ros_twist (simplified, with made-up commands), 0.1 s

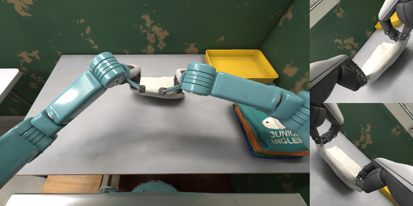R 502 -94 104, 7 -1 -100, 100 -3 7, 0, tips 17 43 123, 23 55 125, 5 54 124. L 523 78 103, 6 0 -100, -97 23 -6, 0, tips 16 -42 122, 18 -55 124, 4 -53 123. Base. Head 0 56. Camera 154 0 531, 56 0 -83, 0 -100 0

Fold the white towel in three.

right_twist: {linear: {x: 0.046, y: -0.006, z: 0.100}, angular: {x: 0.01, y: -0.11, z: 0.04}}
right_gripper: {position: 0.000}
right_thumb: {thumb_x: 0.000, thumb_y: 0.000, thumb_z: 0.000}
right_index: {index_x: 0.000, index_y: 0.000, index_z: 0.000}
right_middle: {middle_x: 0.000, middle_y: 0.000, middle_z: 0.000}
left_twist: {linear: {x: 0.038, y: -0.004, z: 0.098}, angular: {x: -0.02, y: -0.14, z: 0.02}}
left_gripper: {position: 0.000}
left_thumb: {thumb_x: 0.000, thumb_y: 0.000, thumb_z: 0.000}
left_index: {index_x: 0.000, index_y: 0.000, index_z: 0.000}
left_middle: {middle_x: 0.000, middle_y: 0.000, middle_z: 0.000}
cmd_vel: {linear: {x: 0.000, y: 0.000}, angular: {z: 0.00}}
head: {pan: 0.00, tilt: 0.00}
